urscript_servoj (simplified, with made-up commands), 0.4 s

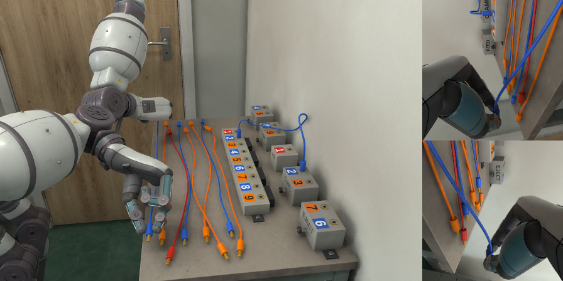R joints 39 66 -57 126 -13 -105 40, 511 -488 918, -6 -86 -50, 99 -11 8, 0, tips 20 43 154, 24 71 155, 9 55 81. L joints 108 -2 -131 106 54 -116 93, 556 15 919, 8 86 -50, -100 5 -8, 0, tips 20 -44 153, 25 -70 155, 9 -56 78. Torso joints 525. Camera 537 -1015 1372, 16 87 -47, 98 -19 -2
right: servoj([0.6800, 1.1502, -0.9936, 2.2072, -0.2209, -1.8256, 0.6924])
right: rq_move(255)
right: set_thumb([0.020, 0.043, 0.154])
right: set_index([0.024, 0.071, 0.155])
right: set_middle([0.009, 0.055, 0.081])
left: servoj([1.8866, -0.0402, -2.2865, 1.8571, 0.9457, -2.0206, 1.6262])
left: rq_move(255)
left: set_thumb([0.020, -0.044, 0.153])
left: set_index([0.025, -0.070, 0.155])
left: set_middle([0.009, -0.056, 0.078])
set_torso([0.525])

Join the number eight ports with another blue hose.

right: servoj([0.7872, 1.1450, -0.8145, 2.2708, 0.0808, -1.8859, 0.6941])
right: rq_move(254)
right: set_thumb([0.021, 0.056, 0.149])
right: set_index([0.026, 0.058, 0.151])
right: set_middle([0.009, 0.056, 0.079])
left: servoj([1.9877, 0.0783, -2.1007, 1.8443, 1.0602, -1.9723, 1.6239])
left: set_thumb([0.023, -0.060, 0.148])
left: set_index([0.027, -0.054, 0.150])
